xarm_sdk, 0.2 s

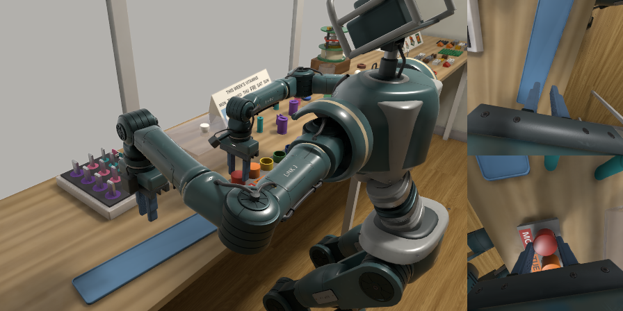R 348 160 63, 1 0 -100, 100 -1 1, 44. L 299 520 153, 1 0 -100, -100 2 -1, 21. Base. Camera -292 900 685, 58 -65 -50, -74 -67 0
right.set_servo_cartesian([348.1, 160.3, 62.5, 179.4, -0.1, 89.6])
right.set_gripper_position(341)
left.set_servo_cartesian([298.7, 520.4, 152.8, -179.6, 0.0, -91.0])
left.set_gripper_position(164)
base.move(0.0, 0.0, 0.0)

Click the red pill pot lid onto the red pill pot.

right.set_servo_cartesian([348.1, 160.5, 62.7, 179.4, -0.1, 89.6])
right.set_gripper_position(433)
left.set_servo_cartesian([298.6, 520.4, 152.4, -179.6, 0.0, -91.0])
base.move(0.1, -0.1, 0.0)
